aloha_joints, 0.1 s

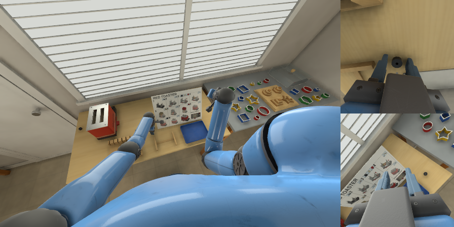R joints 26 9 132 0 -97 16, 510 -421 371, 62 -29 -73, -59 -78 -19, 40. L joints -24 34 36 0 -70 95, 554 7 15, 0 0 -100, 95 -32 0, 46. Torso joints 800. Base. Camera 99 -20 914, 54 -15 -83, -27 -96 0
[-0.415, 0.585, 0.636, -0.002, -1.217, 1.656, 0.49, 0.447, 0.158, 2.296, 0.002, -1.699, 0.273, 0.43, 0.800, 0.000, 0.000, 0.000]

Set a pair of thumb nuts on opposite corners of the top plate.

[-0.415, 0.591, 0.627, -0.002, -1.218, 1.656, 0.06, 0.447, 0.158, 2.295, 0.002, -1.699, 0.273, 0.43, 0.800, 0.000, 0.000, 0.000]
